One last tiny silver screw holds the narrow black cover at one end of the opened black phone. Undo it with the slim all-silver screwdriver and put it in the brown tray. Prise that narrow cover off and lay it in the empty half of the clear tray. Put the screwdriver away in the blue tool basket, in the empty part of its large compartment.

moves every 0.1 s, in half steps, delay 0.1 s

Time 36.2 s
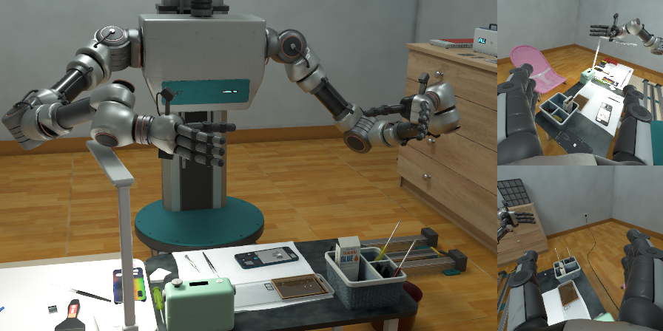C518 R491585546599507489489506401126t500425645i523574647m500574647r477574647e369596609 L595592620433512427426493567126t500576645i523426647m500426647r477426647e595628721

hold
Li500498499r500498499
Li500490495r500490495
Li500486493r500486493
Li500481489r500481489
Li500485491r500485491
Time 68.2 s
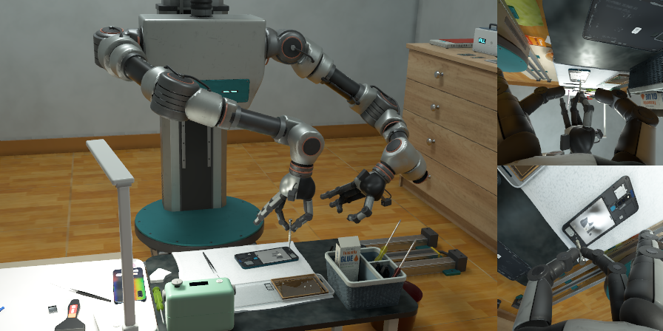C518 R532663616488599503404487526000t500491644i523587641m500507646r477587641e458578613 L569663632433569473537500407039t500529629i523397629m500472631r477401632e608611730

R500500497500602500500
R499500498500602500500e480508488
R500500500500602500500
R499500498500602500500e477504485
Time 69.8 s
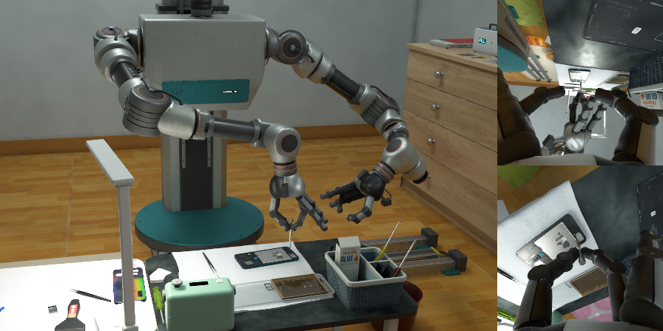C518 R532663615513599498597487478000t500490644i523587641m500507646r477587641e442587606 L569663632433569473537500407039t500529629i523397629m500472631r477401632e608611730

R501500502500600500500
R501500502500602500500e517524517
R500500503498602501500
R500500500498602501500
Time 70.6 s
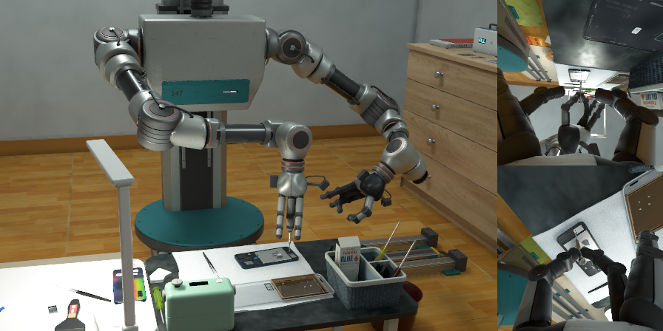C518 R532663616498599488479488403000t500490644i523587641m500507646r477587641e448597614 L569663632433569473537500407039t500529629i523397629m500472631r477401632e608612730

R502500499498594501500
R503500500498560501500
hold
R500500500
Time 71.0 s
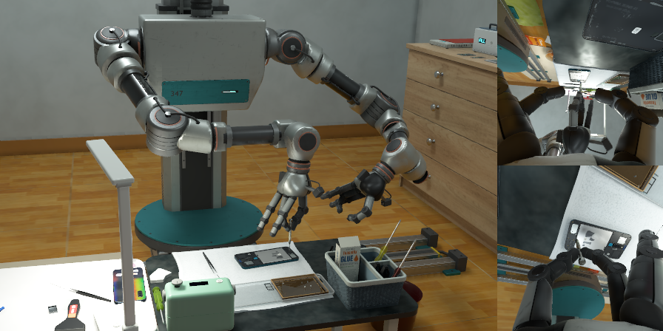C518 R532663616490599491425487435000t500490644i523587641m500507646r477587641e452602618 L569663632433569473537500407039t500529629i523397629m500472631r477401632e608612730

hold
hold
R500504500
R500508500
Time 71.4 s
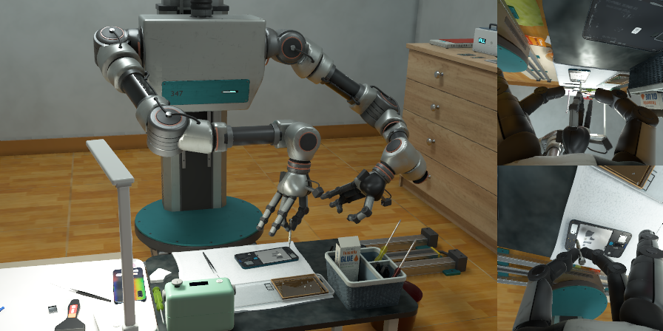C518 R532663616490599491425487435000t500490644i523587641m500507646r477587641e452602619 L569663632433569473537500407039t500529629i523397629m500472631r477401632e608612730

R500510500
R500508500500494500500
R500504500500458500500e490488488
R497502500500418500500
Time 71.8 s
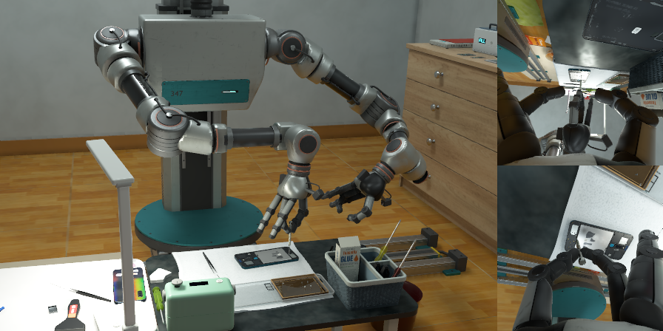C518 R532665616491599490429487431000t500491644i523587641m500507646r477587641e452602619 L569663632433569473537500407039t500529629i523397629m500472631r477401632e608612730

R497502500502400499500
R499502498502398499500e477474472
R500502500500398500500
R497502500500398500500
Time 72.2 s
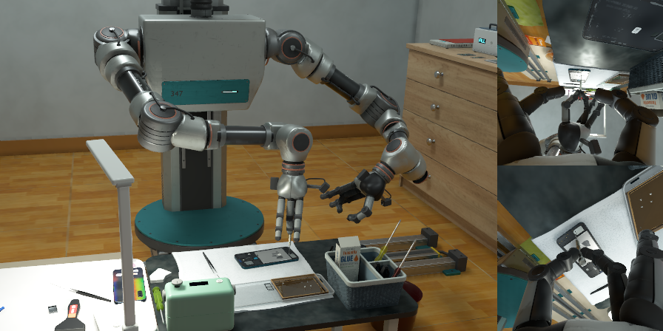C518 R532665615500599487495487401000t500491644i523587641m500507646r477587641e448597614 L569663632433569473537500407039t500529629i523397629m500472631r477401632e608612730

R497502500502398499500e478474477
R499502498502400499500
R500502497500400500500
R499502498500398500500
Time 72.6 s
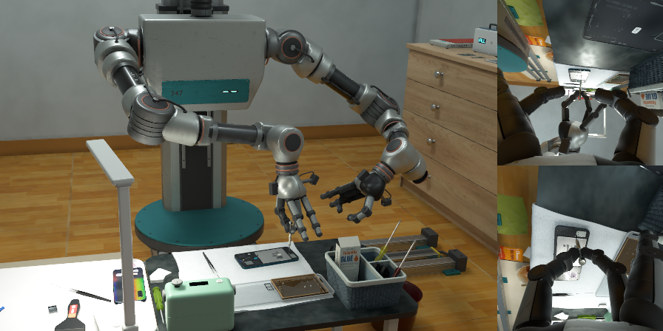C518 R532665616509599490566487426000t500491644i523587641m500507646r477587641e444592609 L569663632433569473537500407039t500529629i523397629m500472631r477401632e608611730

R499502498501398502500e491472486
R502502499501398502500
R502502499500398500500
R500502497502398499500e505480496
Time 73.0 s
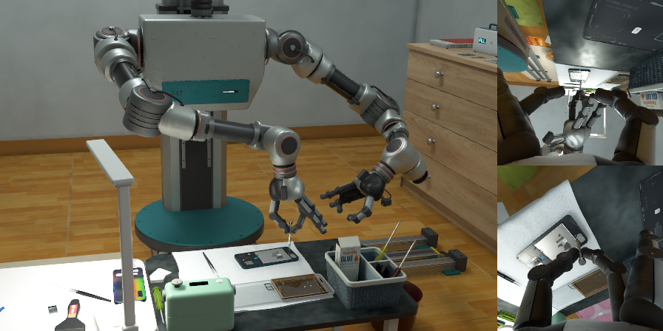C518 R532665616513599499599487494000t500491644i523587641m500507646r477587641e442586606 L569663632433569473537500407039t500529629i523397629m500472631r477401632e608612730

R500502497500398500500
R502502499500400500500
R503502500501400502500
R503502500501398502500
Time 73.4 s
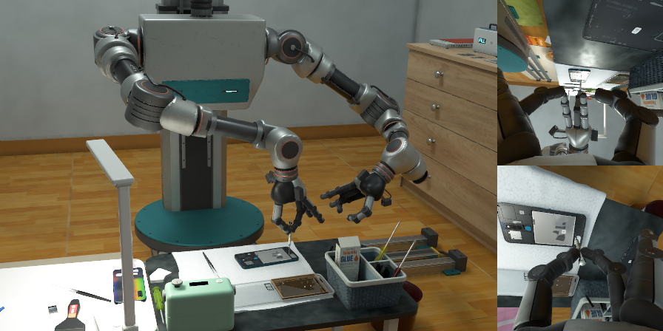C518 R532665615510599509575487564000t500491644i523587641m500507646r477587641e444582606 L569663632433569473537500407039t500529629i523397629m500472631r477401632e608611730

R500502500500398500500e527492511
R501502502500398500500
R501502502500398500500
R501502502500398500500e534494516
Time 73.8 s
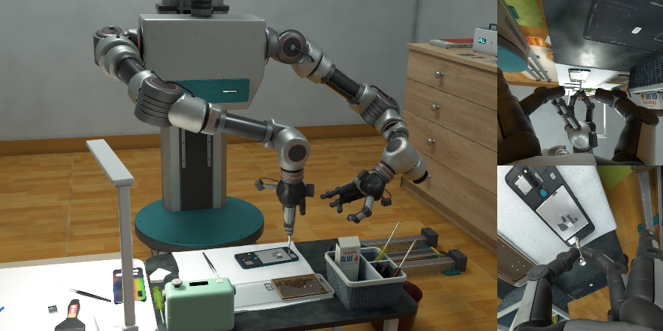C518 R532665615501599513508487599000t500491644i523587641m500507646r477587641e449581608 L569663632433569473537500407039t500529629i523397629m500472631r477401632e608611730

R501502502498398501500
R501502502498398501500
R501502502498398501500
R501502502500398500500e521492513
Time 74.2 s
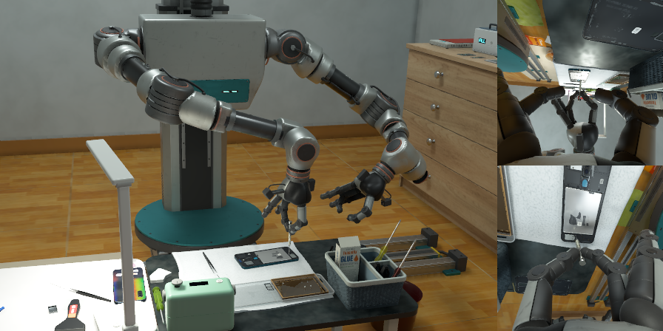C518 R532665615492599510436487576000t500491644i523587641m500507646r477587641e455580611 L569663632433569473537500407039t500529629i523397629m500472631r477401632e608611730

R501502502500398500500
R500502500498406501500
R500498503498442501500
R500494503500480500500
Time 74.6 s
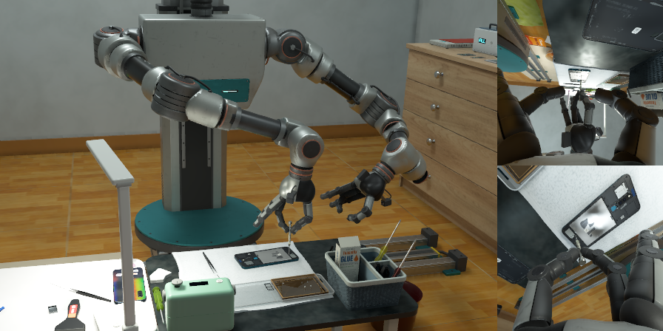C518 R532665615487599502402487516000t500491644i523587641m500507646r477587641e458578613 L569663632433569473537500407039t500529629i523397629m500472631r477401632e608611730

R500492500
R502492499500508500500
R500494500500544500500e500496497
R500498500500582500500
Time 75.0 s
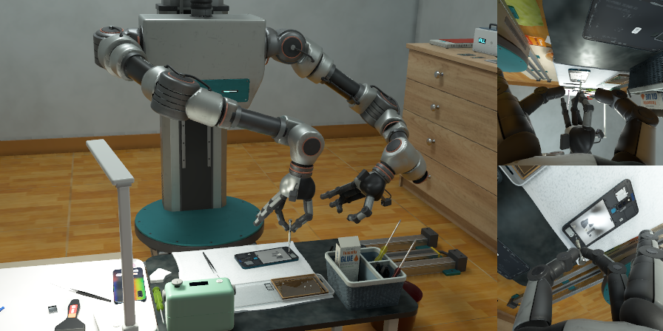C518 R532663616487599502403487519000t500490644i523587641m500507646r477587641e458578613 L569663632433569473537500407039t500529629i523397629m500472631r477401632e608611730

R502500499500598500500
R500500500500602500500e484504490
R499500498500602500500
R499500498500600500500
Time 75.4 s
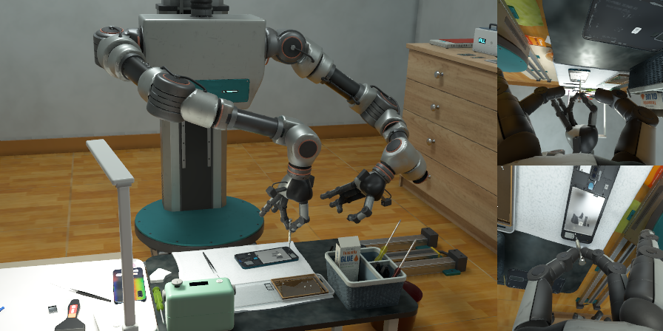C518 R532663616492599510441487580000t500490644i523587641m500507646r477587641e456578612 L569663632433569473537500407039t500529629i523397629m500472631r477401632e608611730

R499500498500602500500e474504485
R497500500500602500500
R499500498502602499500e473500483
R500500500502602499500
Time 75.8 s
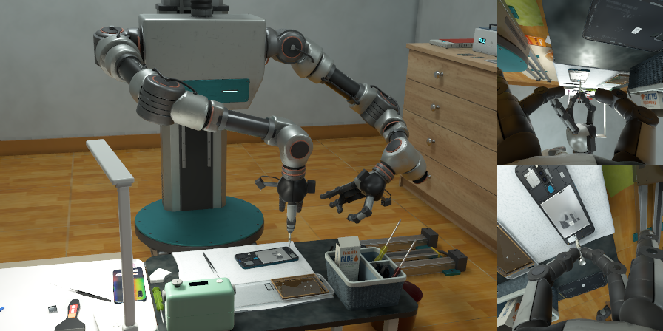C518 R532663616501599513514487598000t500490644i523587641m500507646r477587641e450579608 L569663632433569473537500407039t500529629i523397629m500472631r477401632e608611730

R497500500500602500500
R498500501500602500500e478504489
R500500500502602499500
R500500500502602499500
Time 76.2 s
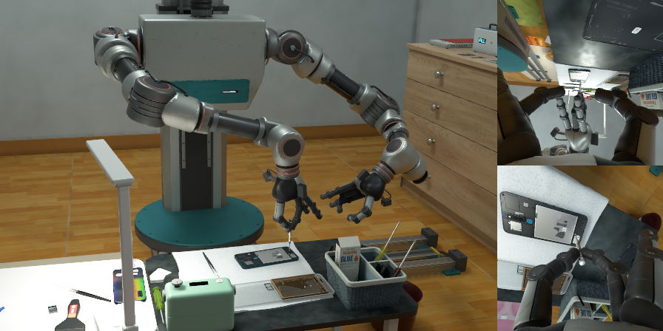C518 R532663615510599508579487560000t500490644i523587641m500507646r477587641e445580606 L569663632433569473537500407039t500529629i523397629m500472631r477401632e608612730

R498500501500602500500e487508497
R498500501500602500500
R500500500500602500500
R500502503502602499500
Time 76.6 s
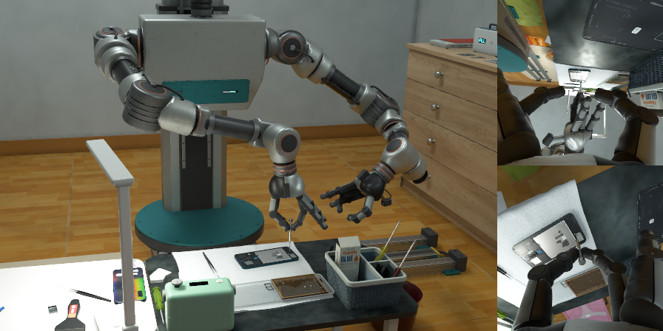C518 R532663615513599499598487487000t500490644i523587641m500507646r477587641e442582605 L569663632433569473537500407039t500529629i523397629m500472631r477401632e608612730

R500502503500602500500e509522511
R501500502500602500500
R501498502500602500500
R500502500500602500500e517522517
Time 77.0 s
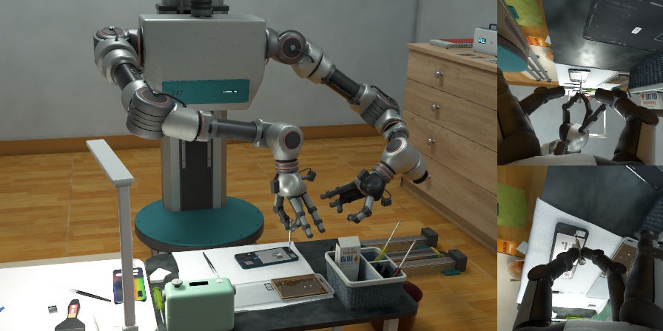C518 R532663615509599490561487422000t500490644i523587641m500507646r477587641e444588607 L569663632433569473537500407039t500529629i523397629m500472631r477401632e608611730

R500500500500600500500
R501500502500600500500
R503500500498602501500e524522522
R501500502498602501500
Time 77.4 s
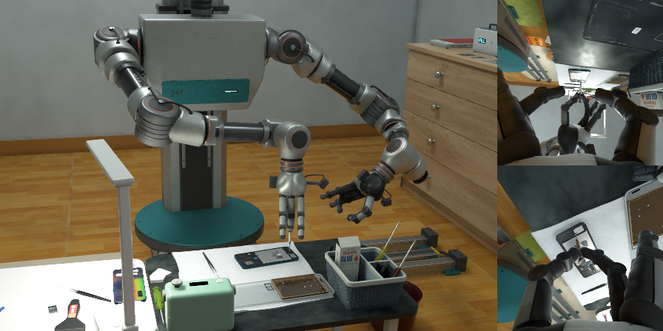C518 R532663615499599488489488401000t500490644i523587641m500507646r477587641e447593611 L569663632433569473537500407039t500529629i523397629m500472631r477401632e608611730

R501500502500602500500
R502500499500594500500t500522488m500459468e518518522
R500502500498558501500
R500500500498520501500
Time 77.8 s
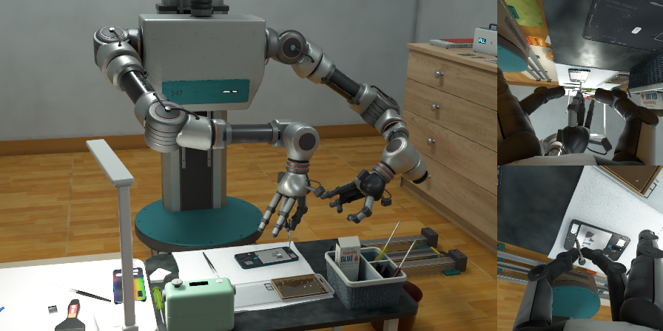C518 R532663615491599491427487433000t500490644i523587641m500507646r477587641e452598616 L569663632433569473537500407039t500529629i523397629m500472631r477401632e608611730

R501500502 L500500500
hold
hold
R500504500
R501508502
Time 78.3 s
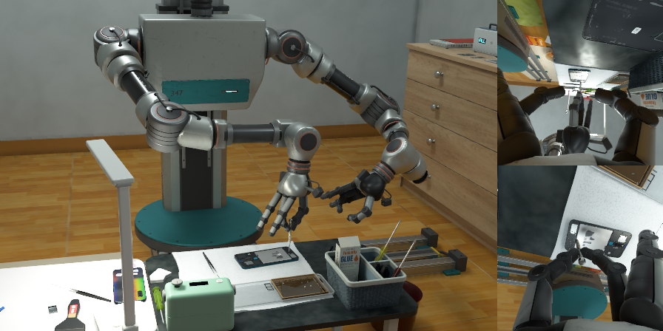C518 R532663616490599491425487436000t500490644i523587641m500507646r477587641e452598617 L569663632433569473537500407039t500529629i523397629m500472631r477401632e608611730

R501510502
R500508500500494500500
R500504500500458500500
R499502498500418500500e483482480
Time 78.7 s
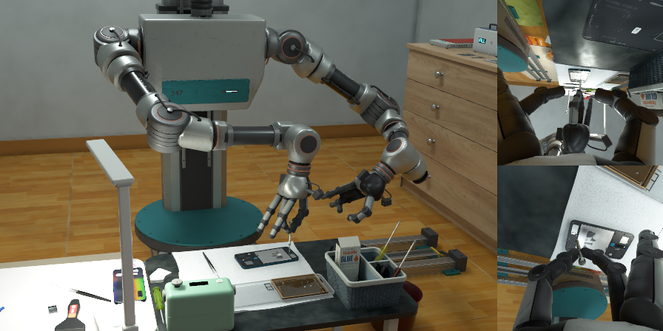C518 R532665616490599491426487434000t500490644i523587641m500507646r477587641e453599617 L569663632433569473537500407039t500529629i523397629m500472631r477401632e608611730

R497502500500400500500
R497502500500396500500e478474474
R499502498502398499500
R499502498502398499500
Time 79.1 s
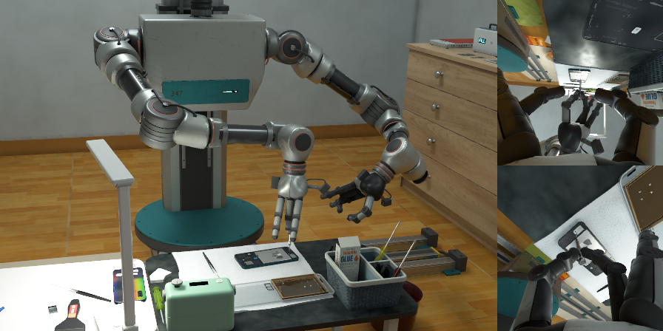C518 R532665616498599487485486402000t500490644i523587641m500507646r477587641e449594613 L569663632433569473537500407039t500529629i523397629m500472631r477401632e608611730

R499502498500398500500e479472478
R499502498500398500500
R499502498500398500500
R499502498501398502500
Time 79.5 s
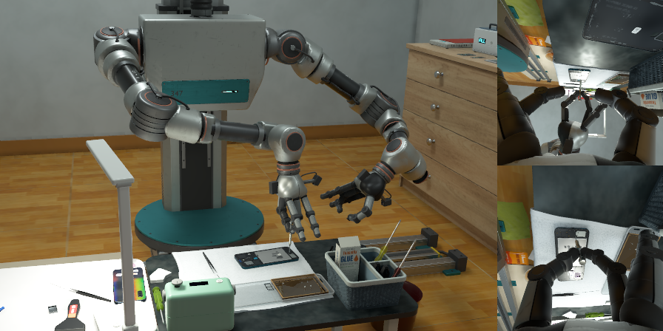C518 R532665616508599489558486420000t500490644i523587641m500507646r477587641e445589608 L569663632433569473537500407039t500529629i523397629m500472631r477401632e608611730

R499502498501398502500e493474488
R500502497502400499500
R500502497502400499500
R500502497500398500500e506480498
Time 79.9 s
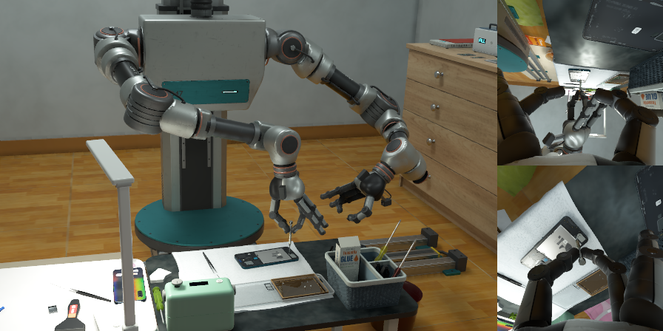C518 R532665616513599498598487484000t500490644i523587641m500507646r477587641e443584606 L569663632433569473537500407039t500529629i523397629m500472631r477401632e608612730

R502502499500398500500
R502502499500398500500
R502502499500398500500
R501502502501398502500
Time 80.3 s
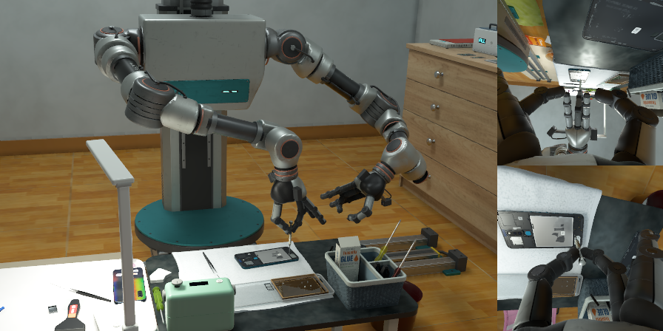C518 R532665616511599508581487557000t500490644i523587641m500507646r477587641e444581605 L569663632433569473537500407039t500529629i523397629m500472631r477401632e608611730

R501502502501398502500e530494514
R503502500500398500500
R502502499498398501500
R501502502498398501500e530496517
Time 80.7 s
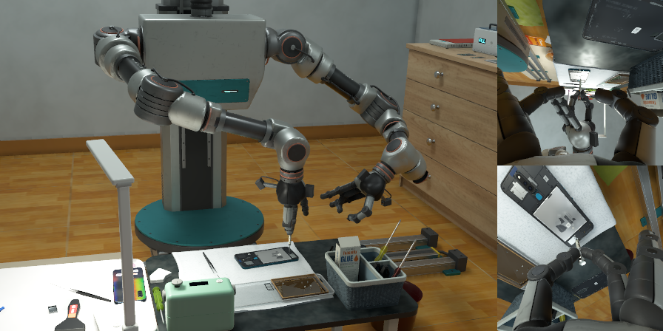C518 R532665616502599513518486597000t500490644i523587641m500507646r477587641e450580608 L569663632433569473537500407039t500529629i523397629m500472631r477401632e608611730

R501502502500398500500
R501502502500398500500
R500502503500398500500e526494515
R501502502498398501500
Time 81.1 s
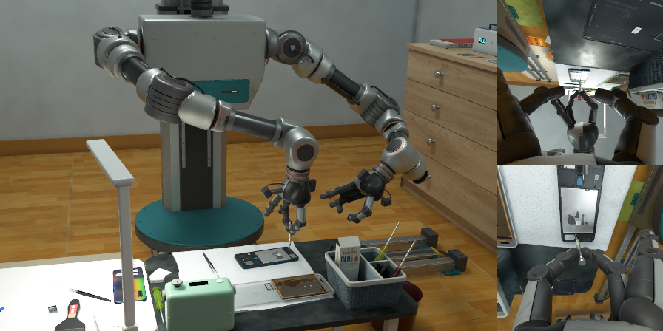C518 R532665616493599511444487582000t500490644i523587641m500507646r477587641e455579611 L569663632433569473537500407039t500529629i523397629m500472631r477401632e608612730

R501500502498398501500
R500500500500406500500
R498496501500442500500e506488501
R500492500
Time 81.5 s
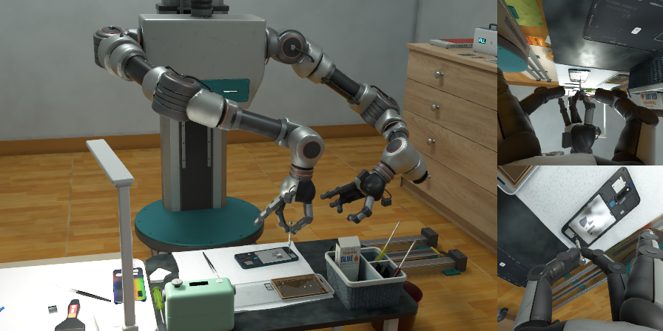C518 R532665616487599503403487521000t500490644i523587641m500507646r477587641e459578614 L569663632433569473537500407039t500529629i523397629m500472631r477401632e608611730

R500490500
R500492500500500500500
R500494500
hold
